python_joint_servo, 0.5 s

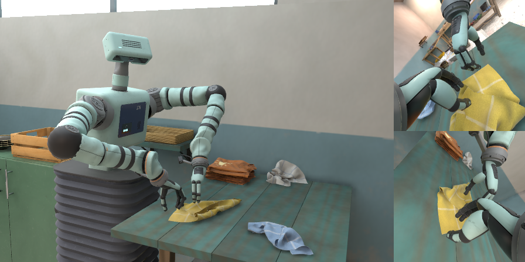R joints 53 76 -73 132 58 -43 40, 369 -167 850, 1 2 -100, 59 81 2, 34, tips 13 16 105, 18 62 105, 3 63 105. L joints 106 27 -115 102 41 -22 82, 425 -84 863, 3 -6 -100, -39 92 -7, 28, tips 13 -19 104, 18 -60 105, 3 -60 105. Torso joints 247. Base. Camera 919 -1264 1324, -38 91 -16, 92 39 3
right.servo_j([0.921, 1.326, -1.276, 2.305, 1.007, -0.747, 0.697])
right.gripper.move(0.034)
right.move_thumb(0.013, 0.016, 0.105)
right.move_index(0.018, 0.062, 0.105)
right.move_middle(0.003, 0.063, 0.105)
left.servo_j([1.844, 0.477, -2.004, 1.784, 0.712, -0.379, 1.425])
left.gripper.move(0.028)
left.move_thumb(0.013, -0.019, 0.104)
left.move_index(0.018, -0.060, 0.105)
left.move_middle(0.003, -0.060, 0.105)
torso.move(0.247)
base.move(0.000, 0.000, 0.000)

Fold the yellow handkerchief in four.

right.servo_j([0.884, 1.283, -1.284, 2.251, 0.960, -0.724, 0.679])
right.move_index(0.017, 0.063, 0.106)
left.servo_j([1.758, 0.463, -1.983, 1.760, 0.664, -0.415, 1.422])
left.move_index(0.017, -0.060, 0.105)
